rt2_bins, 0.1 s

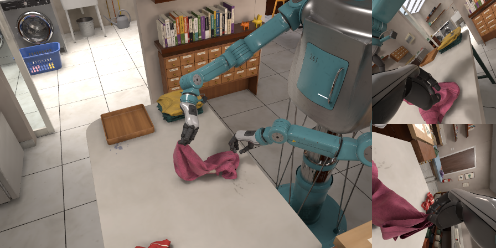R 647 -51 207, 53 7 -85, 3 99 10, 0, tips 18 46 122, 25 54 125, 4 52 123. L 414 -37 80, 15 -19 -97, -61 75 -24, 6, tips 14 -39 121, 24 -59 125, 3 -61 125. Base. Camera 875 715 899, -24 -75 -61, -93 36 -7

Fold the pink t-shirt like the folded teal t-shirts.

0 128 128 128 128 128 128 255 128 128 128 128 128 128 128 128 128 128 125 127 130 131 136 144 128 128 128 128 128 128 128 127 128 128 128 128
